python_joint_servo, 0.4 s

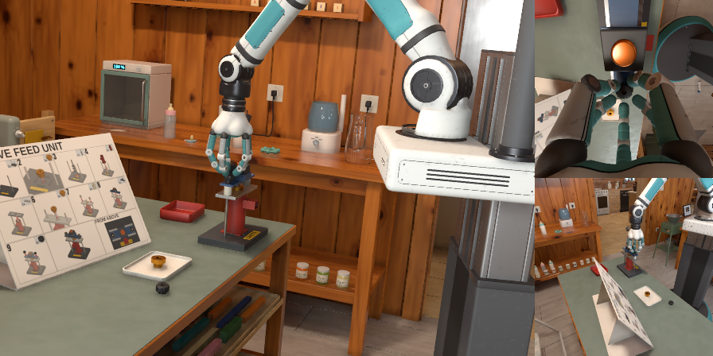R joints 30 34 107 0 39 -141, 506 -260 205, 0 0 -100, -35 94 0, 28, tips 0 -23 147, 25 -13 149, 13 18 146, -13 18 146, -19 -7 145. Torso joints 810. Camera 312 1421 565, 6 -97 -22, -99 -7 8
arm.servo_j([0.529, 0.594, 1.867, 0.003, 0.679, -2.457])
arm.gripper.move(0.028)
arm.move_thumb(0.000, -0.023, 0.147)
arm.move_index(0.025, -0.013, 0.149)
arm.move_middle(0.013, 0.018, 0.146)
arm.move_ring(-0.013, 0.018, 0.146)
arm.move_little(-0.019, -0.007, 0.145)
torso.move(0.810)

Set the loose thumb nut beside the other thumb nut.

arm.servo_j([0.532, 0.613, 1.868, 0.005, 0.659, -2.464])
arm.gripper.move(0.037)
arm.move_thumb(0.000, -0.027, 0.147)
arm.move_index(0.025, -0.009, 0.147)
arm.move_middle(0.016, 0.021, 0.146)
arm.move_ring(-0.016, 0.022, 0.146)
arm.move_little(-0.025, -0.009, 0.146)
